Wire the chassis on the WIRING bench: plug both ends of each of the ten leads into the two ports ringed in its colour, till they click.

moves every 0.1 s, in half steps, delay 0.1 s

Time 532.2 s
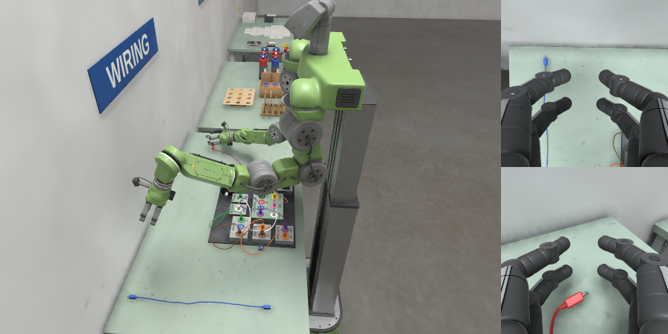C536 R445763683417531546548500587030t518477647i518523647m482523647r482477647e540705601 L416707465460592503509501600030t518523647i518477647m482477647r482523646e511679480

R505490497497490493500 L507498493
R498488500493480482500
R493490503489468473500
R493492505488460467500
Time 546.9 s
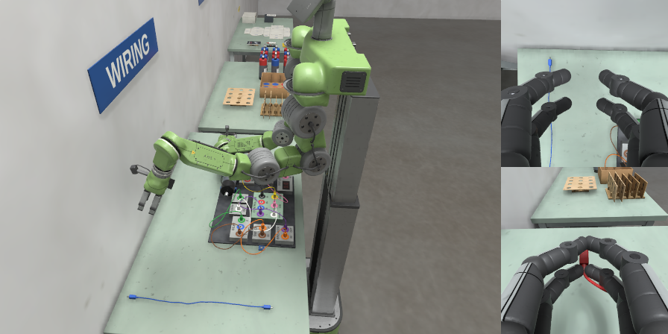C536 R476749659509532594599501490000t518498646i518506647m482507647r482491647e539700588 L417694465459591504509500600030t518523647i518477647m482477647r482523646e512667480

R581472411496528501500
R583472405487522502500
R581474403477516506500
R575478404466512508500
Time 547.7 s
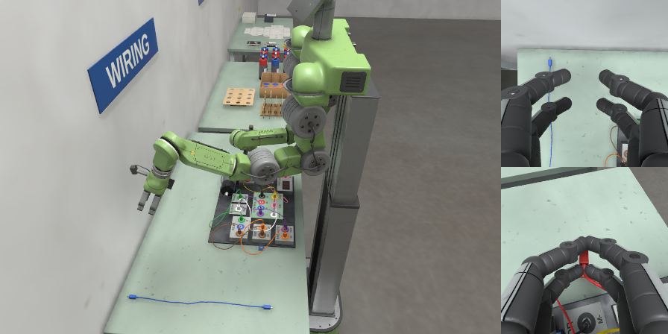C536 R507740620524568570594501467000t518498646i518506647m482507647r482491647e566692589 L417694465460591504509500600030t518523647i518477647m482477647r482523646e511667480

R540494426456534518500
R535496429462542519500
R530498434468548519500e525476496
R528498438472552517500e525492496
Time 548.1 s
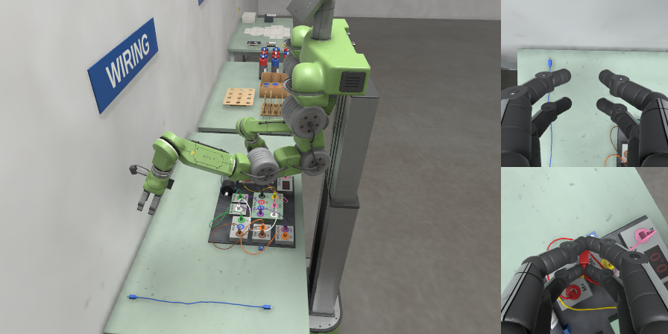C536 R515739603525588540583502445000t518498646i518506647m482507646r482491647e574683590 L417694465460591504509500600030t518523647i518477647m482477647r482523646e511667480

R525500442478554518500e522502500
R522500445483556517500e524506502
R518500446487558516500e522508504
R516502448491558515500
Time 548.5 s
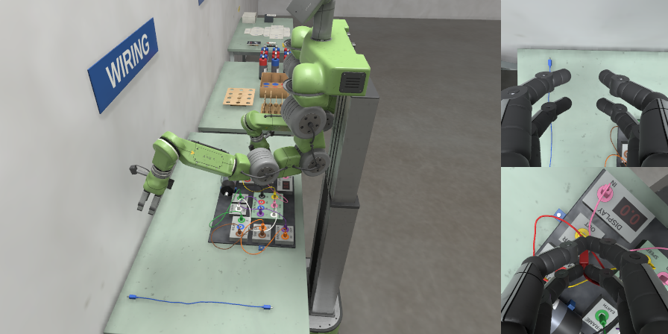C536 R519739590524596517556501417000t518498646i518506647m482507646r482491647e580682590 L417694465460591504509500600030t518523647i518477647m482477647r482523646e511667480

R513502450494558513500
R513502454494558513500
R510502455495558513500
R506502456497558514500
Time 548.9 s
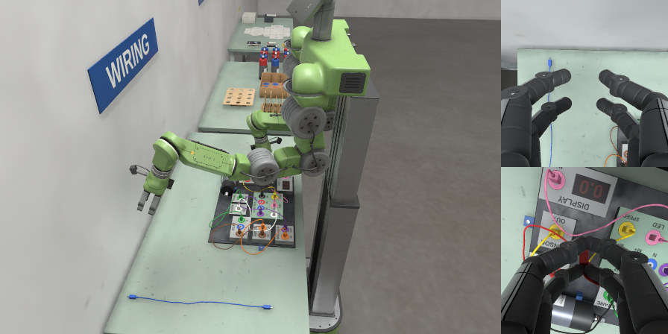C536 R521740579517598504516501401000t518498646i518506647m482507646r482491647e585683594 L417694465460591504509500600030t518523647i518477647m482477647r482523646e511667480

R504502458499558514500
R504502458499558514500
R503502460501556514500
R501502464504554513500
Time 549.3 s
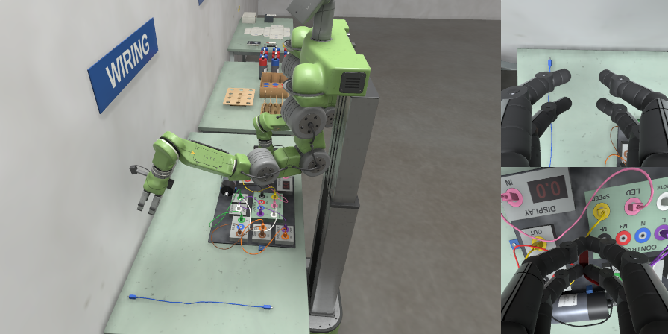C536 R522740571509600499478501402000t518498646i518506647m482507646r482491647e587683601 L417694465460591504509500600030t518523647i518477647m482477647r482523646e511667480

R498502465504552513500
R496502469506550511500
R495502471506548511500
R495502471506548511500
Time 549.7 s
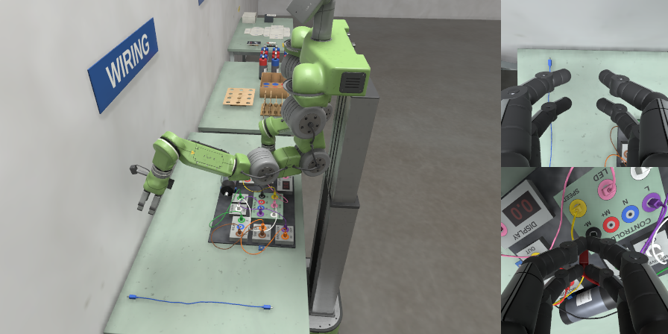C536 R520741563498600503439501421000t518498646i518506647m482507646r482491647e581683610 L417694465460591504509500600030t518523647i518477647m482477647r482523646e511667480

R495502473508548510500
R493502472511548508500
R493502472511548508500
R491502474511550508500
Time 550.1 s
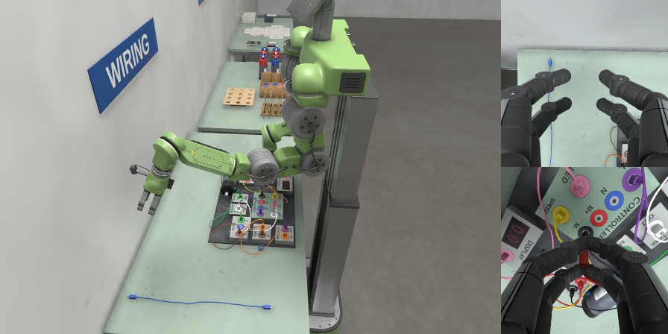C536 R519742557494599511416501447000t518498646i518506647m482507646r482491647e571684611 L417694465460591503509500600030t518523647i518477647m482477647r482523646e511667480

R488504475513552506500
R488504475515554505500
R488502475515556505500
R488502475516554503500
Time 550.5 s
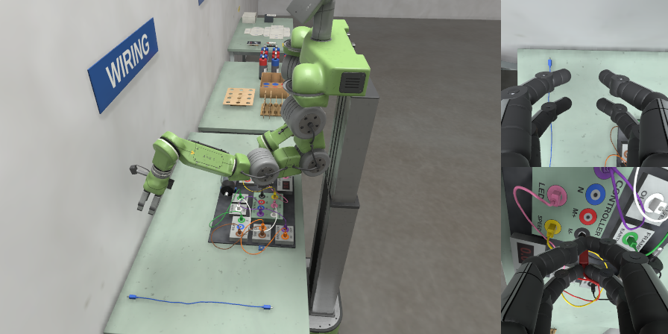C536 R516743552496597524402501483000t518498646i518506647m482507646r482491647e562683603 L417694465460591503509500600030t518523647i518477647m482477647r482523646e511667480

R489502482512540502500m500448449
R494500491506524501500
R500500498502512500500
Re497540495
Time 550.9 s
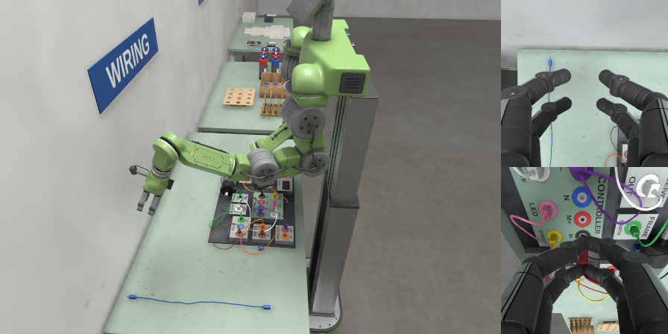C536 R514743549503595531400500509000t518498646i518506647m482507646r482491647e556680593 L417695464460591504509500600030t518523647i518477647m482477647r482523646e511667480

hold
hold
Re498540498
hold
R500510498
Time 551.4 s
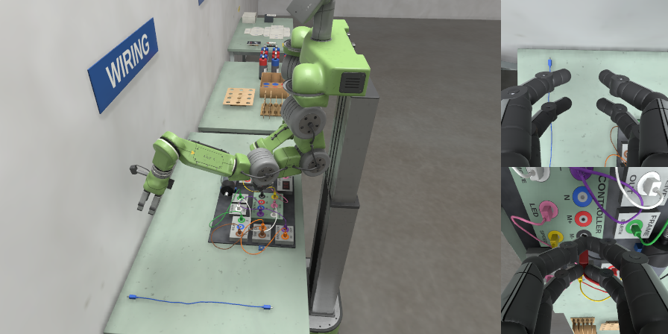C536 R514743549503595531400500509000t518498646i518506647m482507646r482491647e555680593 L417694465460591504509500600030t518523647i518477647m482477647r482523646e511667480

R499544492500500498500
R500570488
R502566490498500498500
R503548496
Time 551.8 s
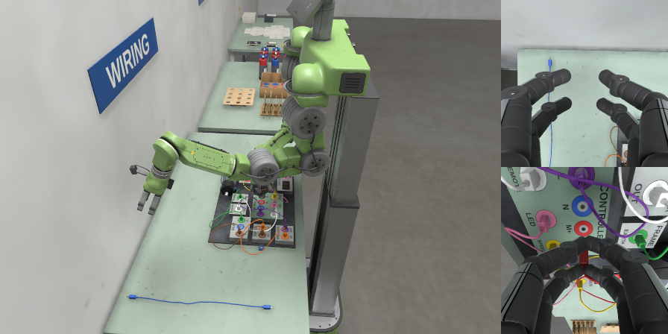C536 R514751547504595532400501509000t518498646i518506647m482507646r482491647e554684591 L417694465460591504509500600030t518523647i518477647m482477647r482523646e511667480

R502532500
R504524501
R504518501
R502514502
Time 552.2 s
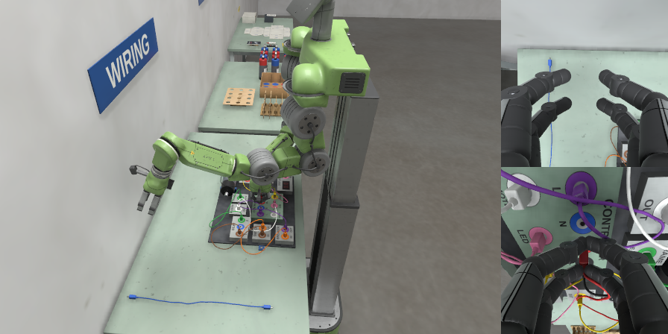C536 R514760546505595531400502509000t518498646i518506647m482507646r482491647e553687590 L417694465460591504509500600030t518523647i518477647m482477647r482523646e511667480

R502512502
R504514503
hold
hold
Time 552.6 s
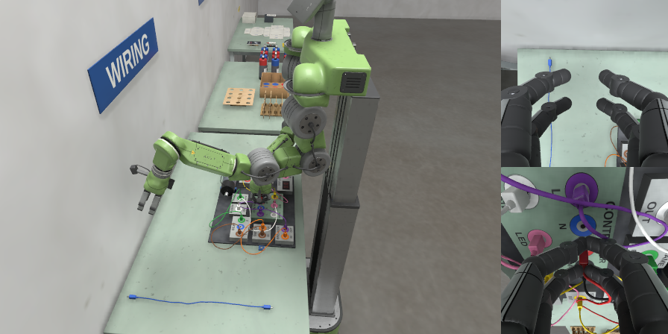C536 R514761547504595531400502509000t518498646i518506647m482507646r482491647e553688590 L417694465459591504509500600030t518523647i518477647m482477647r482523646e511667480

hold
R502508502
R502502502
R502498500
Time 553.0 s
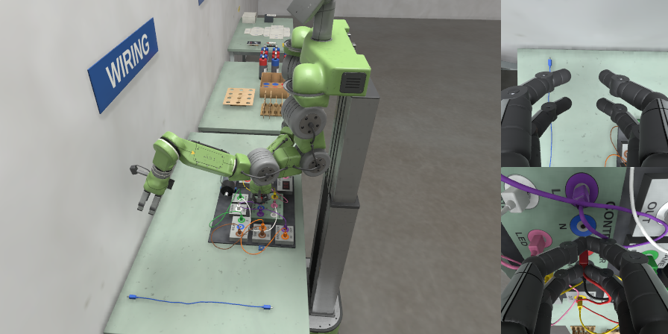C536 R514761547505595532400502509000t518498646i518506647m482507646r482491647e553688589 L417694465460591504509500600030t518523647i518477647m482477647r482523646e511667480

R502494500
R502494500
R502494498
R503496496
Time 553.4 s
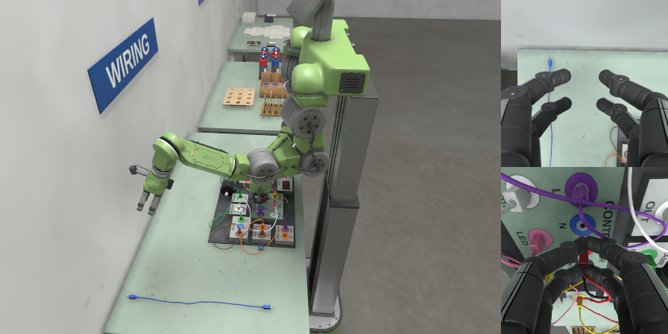C536 R514760546505595531400502509000t518498646i518506647m482507646r482491647e553687590 L417694465460591504509500600030t518523647i518477647m482477647r482523646e511667480

R501500496
R500508498
R502512500
R502512502
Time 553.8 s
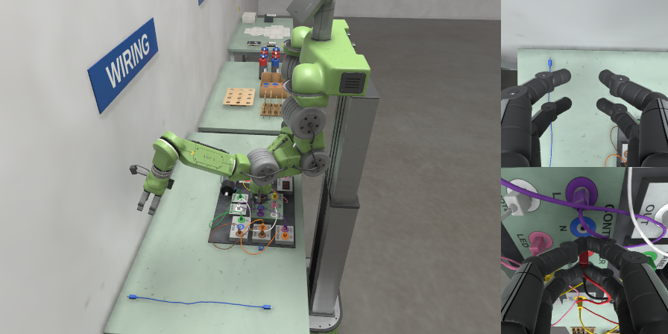C536 R514761546505595531400502509000t518498646i518506647m482507646r482491647e553688589 L417694465460591504509500600030t518523647i518477647m482477647r482523646e511667480

R504514503
hold
hold
hold
R504508503
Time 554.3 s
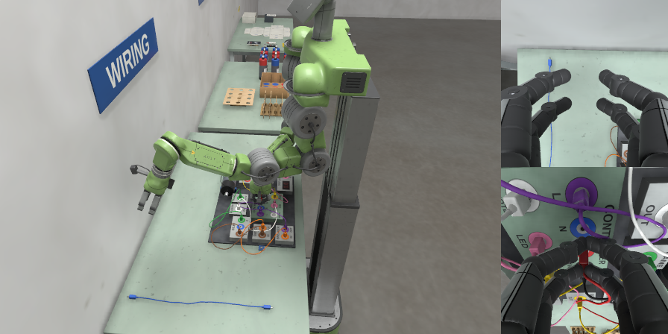C536 R514761546504595531400501509000t518498646i518506647m482507646r482491647e553688589 L417694465459591504509500600030t518523647i518477647m482477647r482523646e511667480

R502504502
R502498500
R504494503
R503494505
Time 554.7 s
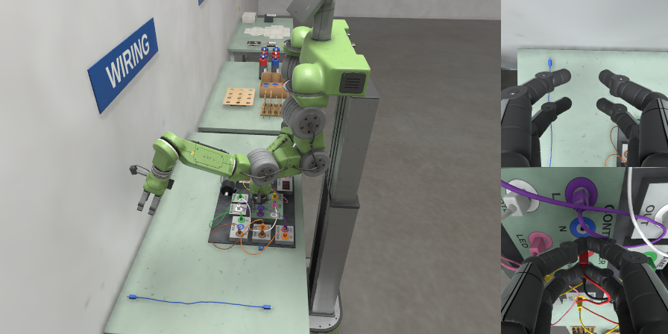C536 R514761546505595531400502509000t518498646i518506647m482507646r482491647e553688589 L417694465460591504509500600030t518523647i518477647m482477647r482523646e511667480

R503494507
R502498509
R502502509
R503508507
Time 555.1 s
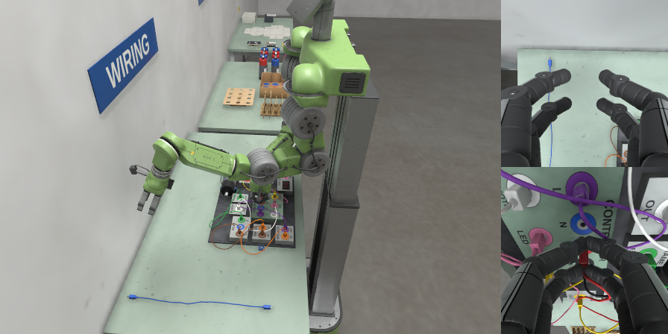C536 R514760547505595531400502509000t518498646i518506647m482507646r482491647e554687590 L417694465460591504509500600030t518523647i518477647m482477647r482523646e511667480

R502512502
R502512502
R504514503
hold
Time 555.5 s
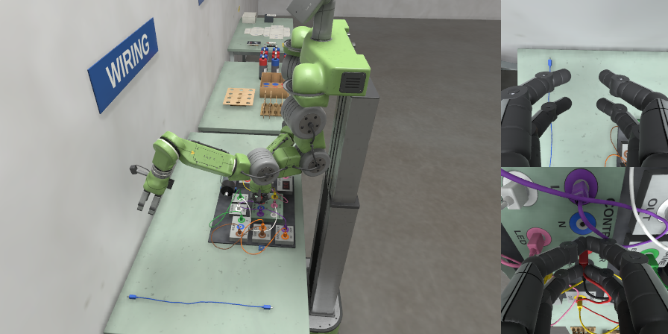C536 R514761547504595531400502509000t518498646i518506647m482507646r482491647e554687590 L417694465460591504509500600030t518523647i518477647m482477647r482523646e511667480

L500500500
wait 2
R502508502
R502504500
R502498500
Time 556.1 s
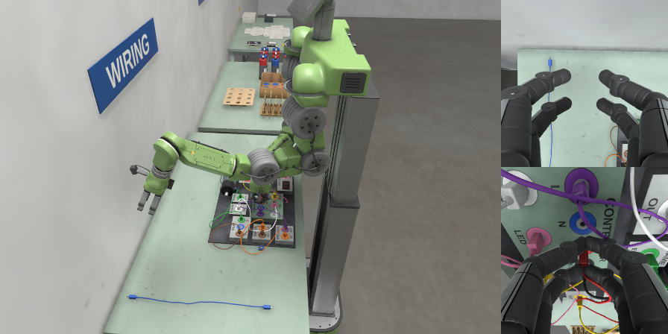C536 R514761547505595532400502509000t518498646i518506647m482507646r482491647e554687590 L417694465459591504509500600030t518523647i518477647m482477647r482523646e511667480

R502496500
R501494496
R501494492
R502496488
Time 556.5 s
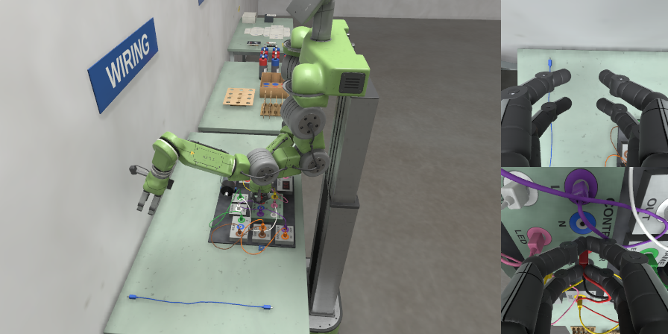C536 R514760547505595531400502509000t518498646i518506647m482507646r482491647e554687590 L417694465460591504509500600030t518523647i518477647m482477647r482523646e511667480

R502500488
R501508494
R502514498
R502512500
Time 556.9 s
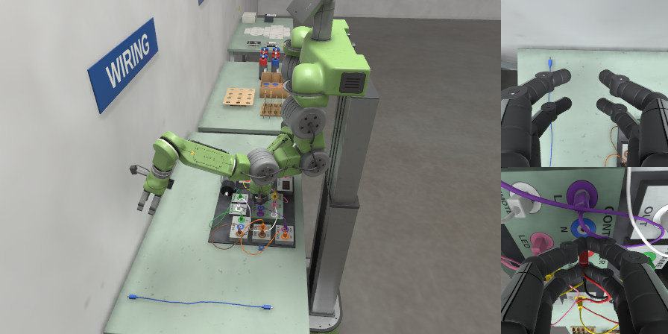C536 R514760545505595531400502509000t518498646i518506647m482507646r482491647e553687589 L417694464460591504509500600030t518523647i518477647m482477647r482523646e511667480

R504514503
hold
hold
hold
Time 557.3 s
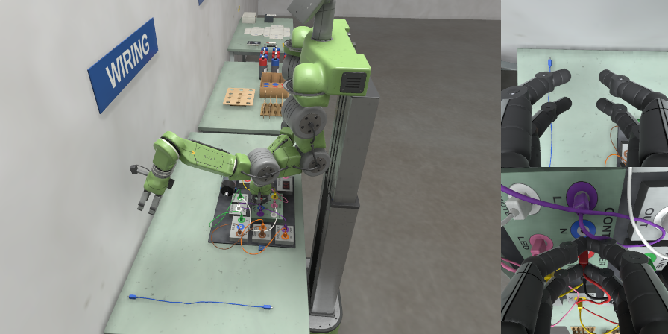C536 R514761545504595532400501509000t518498646i518506647m482507646r482491647e552687588 L417694465459591504509500600030t518523647i518477647m482477647r482523646e511667480

R502508502
R502504502
R502498502e503506505
R502496502
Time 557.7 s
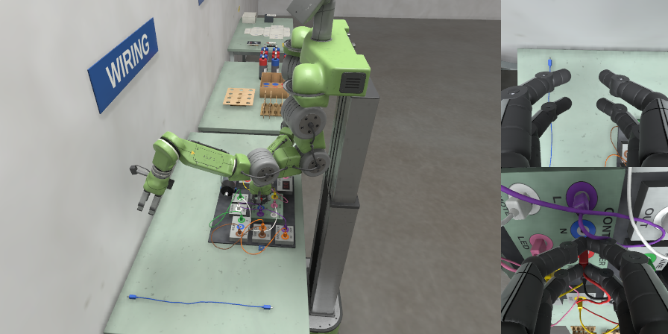C536 R514761545505595532400502509000t518498646i518506647m482507646r482491647e552687588 L417694465460591504509500600030t518523647i518477647m482477647r482523646e511667480

R503494507
R504494513
R505496517
R505500517
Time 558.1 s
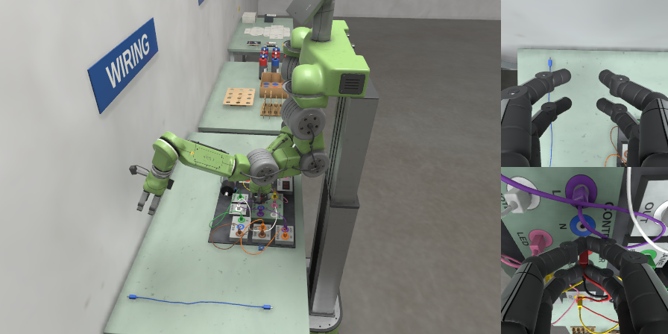C536 R514760546505595531400502509000t518498646i518506647m482507646r482491647e553688590 L417694464460591504509500600030t518523647i518477647m482477647r482523646e511667480

R502508511
R501514504
R502512502
R504510503
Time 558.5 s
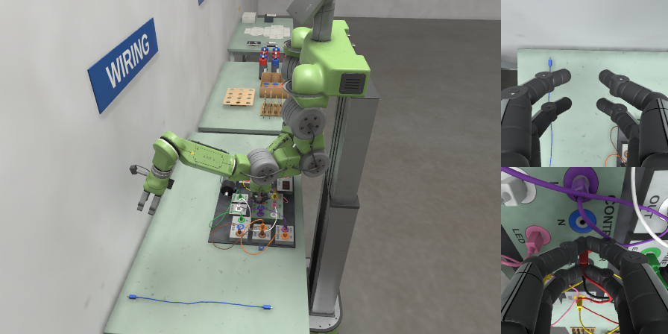C536 R514761548505595531400502509000t518498646i518506647m482507646r482491647e554688591 L417694465460591504509500600030t518523647i518477647m482477647r482523646e511667480

hold
hold
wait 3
R503512496
R501516492
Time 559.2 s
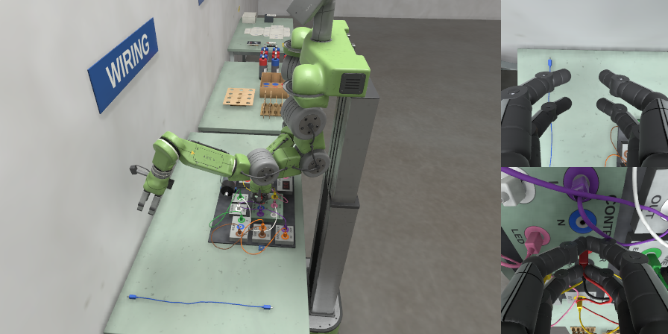C536 R514761548504595531400502509000t518498646i518506647m482507646r482491647e554688591 L417694465460591504509500600030t518523647i518477647m482477647r482523646e511667480

R503520494
R504522501
R504520503
R505524505
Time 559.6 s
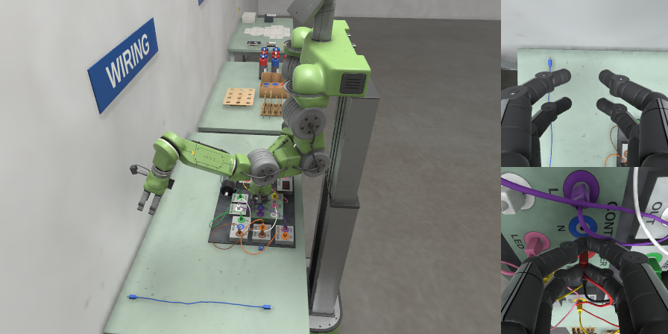C536 R514763547504595532400501509000t518498646i518506647m482506646r482491647e553689590 L417694465459591504509500600030t518523647i518477647m482477647r482523646e511667480

R505526505
R505524505
R504516503
R502508502
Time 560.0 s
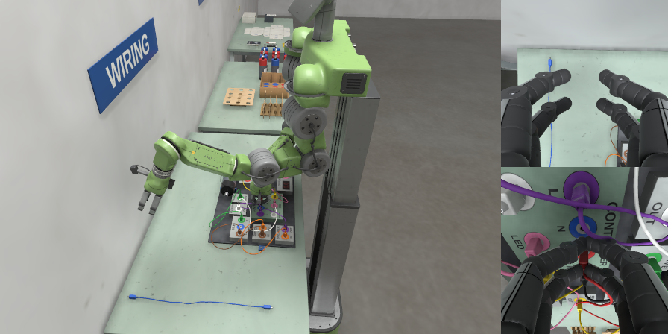C536 R514763547504594532400501509000t518498646i518506647m482507646r482491647e553689589 L418694465459591504509500600030t518523647i518477647m482477647r482523646e511667480

R502506502
hold
hold
R502504500t500537469i500448448m500448450r500553450
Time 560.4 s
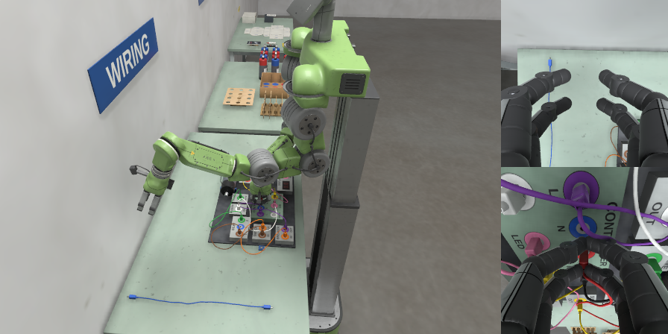C536 R514763547505595532400502510000t518498646i518506647m482506646r482491647e553689590 L417694464460591504509500600030t518523647i518477647m482477647r482523646e511667480

R500500500500500500500t500528479i500457464m500457466r500544466
Rt500506494i500483489m500483490r500519489
R500498500t500490501i500505499m500505500r500497499
R502496500t500489501i500509500m500509500r500494500
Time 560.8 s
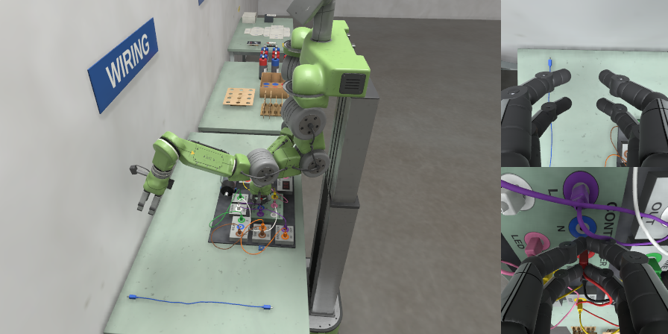C536 R514763547505595532400502510000t518497646i518506647m482506646r482491647e553689590 L417694465460591504509500600030t518523647i518477647m482477647r482523646e511667480

R502492502m500510501r500494500
R502482500m500506501
R502470500m500502500r500499500
R502454500m500499500
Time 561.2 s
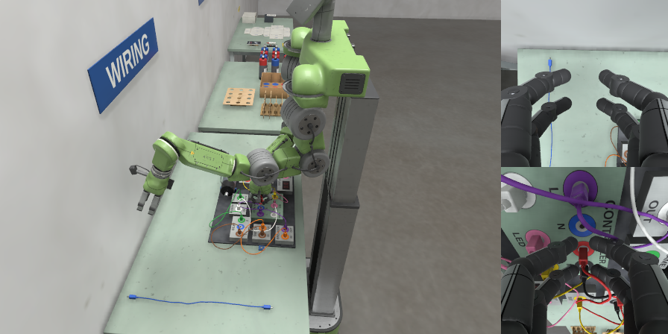C536 R514762547505595532400502510011t518486647i518513647m482515647r482485647e554688590 L417694464460591504509500600030t518523647i518477647m482477647r482523646e511667480

R500444500r500501500
R482446499498506502500
R460450495495512503500
R434442496491522504500e483486472
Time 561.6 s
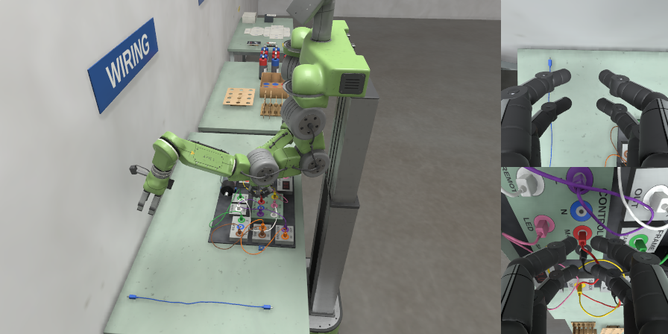C536 R512750547504595531401501511013t518485647i518515647m482515647r482485647e554683590 L417694465460591504509500600030t518523647i518477647m482477647r482523646e511667480

R414428502489528504500e473484469
R404424513487532504500e467482470
R402428523485536505500e462486473
R402434535484538507500e459490480
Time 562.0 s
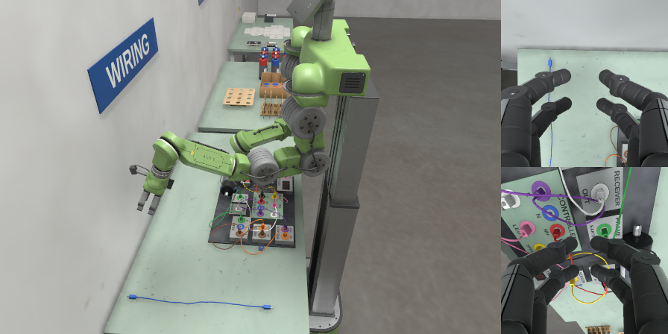C536 R495736547507597521405501530013t518485647i518515647m482514647r482485647e549680584 L417694464460591504509500600030t518523647i518477647m482477647r482523646e511667480

R404436545484538509500t500497500i500503500m500503500r500497500e457490488
R407440554486538512500t500492500i500508500m500508500r500492500
R409446563485540514500m500508500r500492500
R410450571485540514500t500495500
